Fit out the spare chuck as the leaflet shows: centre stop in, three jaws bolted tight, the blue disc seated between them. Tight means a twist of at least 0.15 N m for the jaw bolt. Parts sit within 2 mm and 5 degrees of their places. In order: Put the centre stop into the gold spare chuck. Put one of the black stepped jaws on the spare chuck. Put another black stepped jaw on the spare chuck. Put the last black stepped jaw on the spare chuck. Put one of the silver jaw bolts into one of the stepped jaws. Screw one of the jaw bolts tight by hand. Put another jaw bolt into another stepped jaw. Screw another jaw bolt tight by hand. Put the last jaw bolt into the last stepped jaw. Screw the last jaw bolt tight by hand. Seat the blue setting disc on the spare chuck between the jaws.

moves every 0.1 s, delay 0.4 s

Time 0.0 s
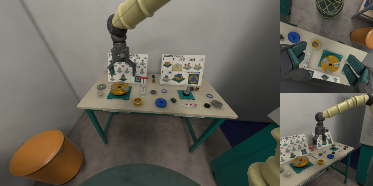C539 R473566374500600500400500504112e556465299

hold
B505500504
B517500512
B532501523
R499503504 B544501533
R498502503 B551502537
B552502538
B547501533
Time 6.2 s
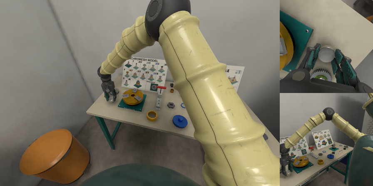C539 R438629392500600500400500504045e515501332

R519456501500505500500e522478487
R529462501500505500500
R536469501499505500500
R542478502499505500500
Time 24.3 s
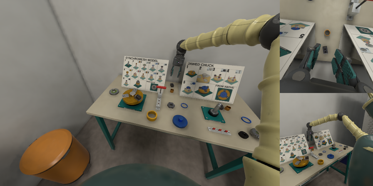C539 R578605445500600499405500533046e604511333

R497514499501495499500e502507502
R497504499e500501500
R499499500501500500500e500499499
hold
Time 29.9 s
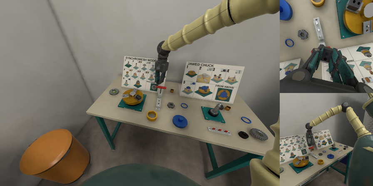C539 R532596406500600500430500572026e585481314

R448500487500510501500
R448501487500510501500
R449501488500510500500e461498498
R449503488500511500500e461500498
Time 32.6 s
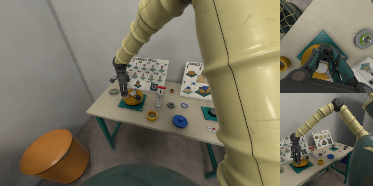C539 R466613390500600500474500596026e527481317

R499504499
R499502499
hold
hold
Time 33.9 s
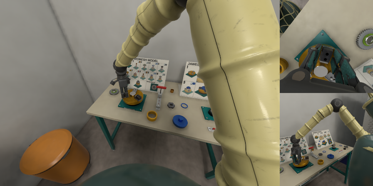C539 R467617390500600500474500597040e525482318

R510464500500498500500e520486489
R520463500500496500500e526484488
R533470500499495500500
R544479500499494500500
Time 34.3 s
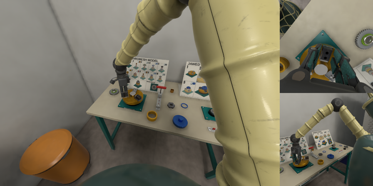C539 R466613390500600500474500596040e526481317

R551488500500494500500
R553493500500493500500e543493494
R552497500499493499500e544497496
R553499501499494499500e541498496
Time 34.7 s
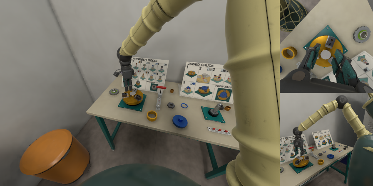C539 R477599390500600500468500595046e537474312

R553501501500495500500e539498494
R552502499500495500500e538499493
R552503499500495499500e537502493
R552502500500495499500e537503493
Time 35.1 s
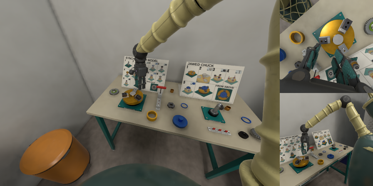C539 R500596390500600500458500591046e555471309

R553502501500495499500e537503492
R553503500500495499500e537504492
R552503500500495499500e536506491
R552503500500495499500e535507490
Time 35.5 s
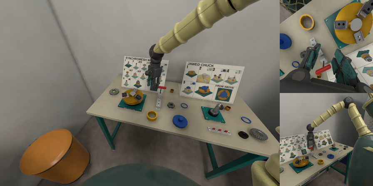C539 R523597390499600500451499587046e573471306

R552503500499495499500e535507490
R552502500500495500500e534508489
R552502500500495500500e534509488
R552502500500495499500e533510488
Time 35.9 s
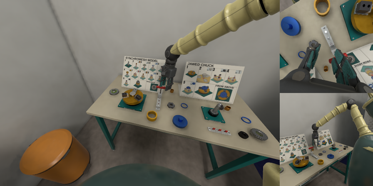C539 R546598390500600500444499583046e590473302

R552502500500495499500e532511488
R552503500500495499500e531512488
R552503500500495499500e530513488
R552503500500495499500e529513488
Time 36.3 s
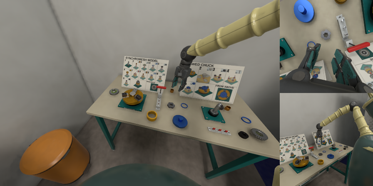C539 R569599390499600500438499578046e606477297

R552502500500495499500e528514488
R552502500500495499500e527515488
R552503500500495500500e526516488
R552503499500495499500e525516488
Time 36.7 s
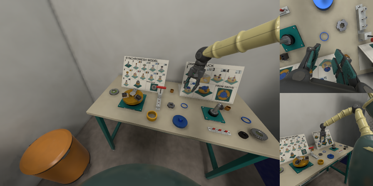C539 R592600390499600500432499573046e621482291

R552504497500494499500
R551505494500493499500
R550506491500494499500e523517484
R548508487500495499500e524518482
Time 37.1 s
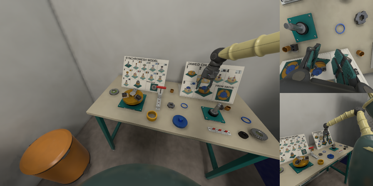C539 R615602390499600500427499568046e633489285

R544513480500496499500e523516478
R539518474500496499500
R530527473500495500500
R521533477500494500500e518517485
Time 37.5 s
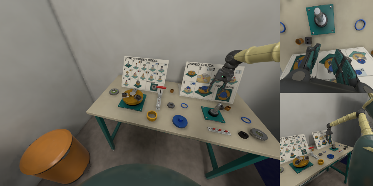C539 R638604387500600500421500561046e644497278

R512532486499496499500e512515495
R505525494500498499500
R500514498
hold
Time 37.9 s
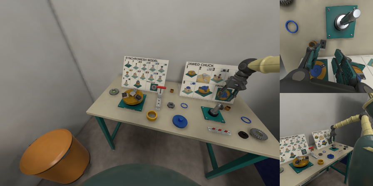C539 R653614377499600500416499555046e654504269

hold
hold
hold
hold
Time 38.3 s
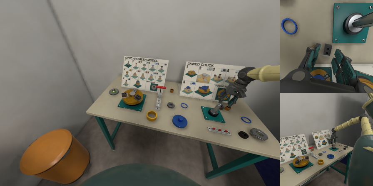C539 R656623374500600500415500552046e657509268

R498506501500496500487
R496512501500492500500
R497516501499493500500
R499517500500495500500
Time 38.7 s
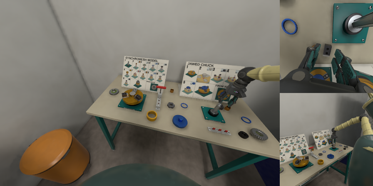C539 R656623374500600500415500552046e657509268

R499516500e504509505
R498513500e504508504
R499507500500500500500
hold
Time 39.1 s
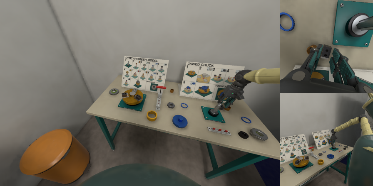C539 R655629375500600500410500544033e658511270

hold
R499499499500500500467
hold
hold
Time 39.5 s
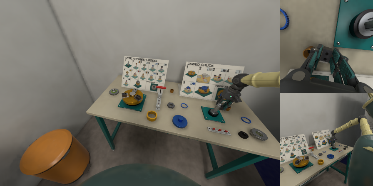C539 R655634375500600500410500543033e659514272

hold
hold
hold
hold
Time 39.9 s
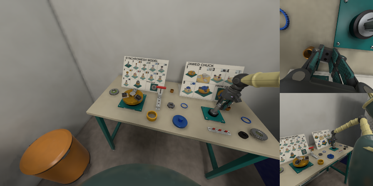C539 R655634375500600500410500543025e660514272

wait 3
R500489500
R499477501500498500500
R496464504500490500500e498492490
R491457508500482500500e499494491
R484458516500477500500e496494501
R476462524500474500500e492493512
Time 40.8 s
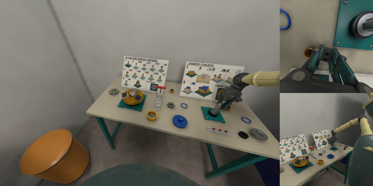C539 R655631375500600500410500543026e659514271

R468471527500476500500e489494520
R461477526500478500500e487493522
R456483521501478500500e486493521
R452486516501476500500e487494518
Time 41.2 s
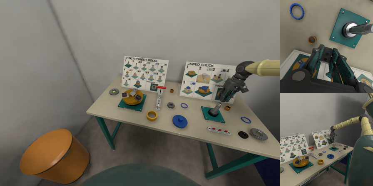C539 R650614380500600500401500516026e658510268

R450490512500473500500e489496517
R449491510500472501500e489497518
R449493509500473501500e488497518
R448494508501474501500e487496518
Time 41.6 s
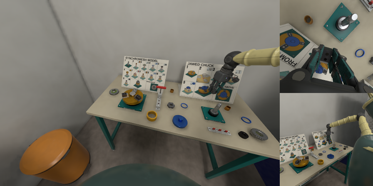C539 R633605390500600500402500481026e653507277

R448495507501475501500e486496519
R448494506500476500500e485496519
R448495506500477500500e484497521
R448495506500477501500e483497521
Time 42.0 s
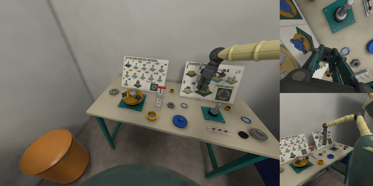C539 R611602395500600499418500443026e647505286

R448495506500476501500e482498521
R448495507500476501500e480499522
R448495507500476501500e479499522
R448495507501476501500e478499523
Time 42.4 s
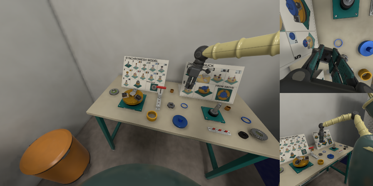C539 R589600397501600500444500417026e640503295

R449494507501477501500e478499522
R449494506500477500500e476501524
R448495506500476500500
R448496507500476501500
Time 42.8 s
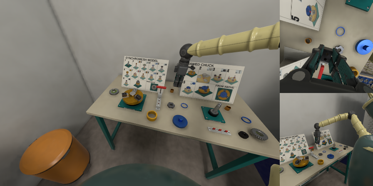C539 R566598400500600499477499403026e631502305

R449495507500476501500
R449495506501476500500e473505523
R448496506501475500500
R448498507500474501500
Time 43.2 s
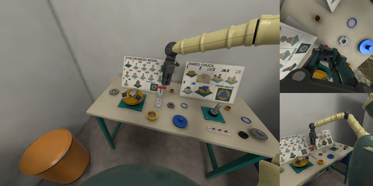C539 R544596403501600500513499401026e620502315

R449500507500472501500
R449502506500469500500e471514524
R452504506500468500500
R455509506500469501500
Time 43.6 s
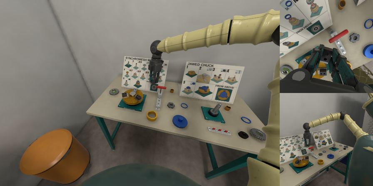C539 R521595406501600500549500413026e607503326

R458518505500473501500
R463526504501477501500e475521520
R477528503501484500500e486520515
R491523501500490500500
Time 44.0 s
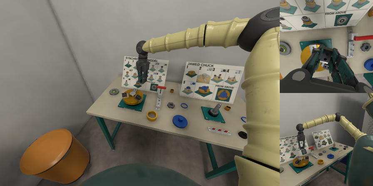C539 R500597409501600499583499444026e593509336

R499512500500495501500
R500503499
hold
hold
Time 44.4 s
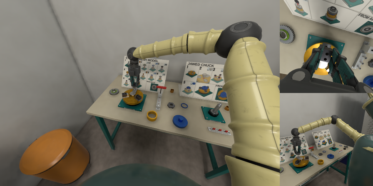C539 R487607410501600500596499472026e583517344

hold
hold
R501500500
hold
